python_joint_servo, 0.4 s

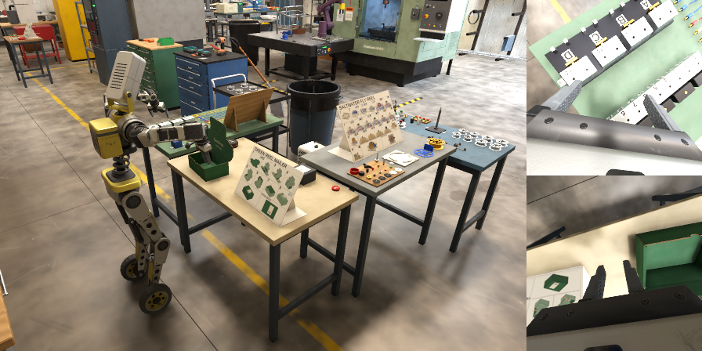R joints 112 55 -123 123 83 -67 67, 399 -222 177, 17 0 -99, 0 100 0, 32. L joints 86 80 -93 75 71 -63 -135, 471 628 197, 33 33 -88, 70 -71 0, 110. Torso joints 464. Base. Camera -463 -1932 1120, 52 70 -48, 80 -59 0
right.servo_j([1.957, 0.963, -2.153, 2.141, 1.451, -1.165, 1.164])
right.gripper.move(0.032)
left.servo_j([1.509, 1.402, -1.619, 1.311, 1.246, -1.099, -2.351])
left.gripper.move(0.110)
torso.move(0.464)
base.move(0.000, 0.000, 0.000)

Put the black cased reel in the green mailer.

right.servo_j([1.959, 0.970, -2.153, 2.145, 1.452, -1.167, 1.160])
left.servo_j([1.508, 1.396, -1.618, 1.308, 1.244, -1.101, -2.348])
base.move(0.016, -0.001, -0.140)
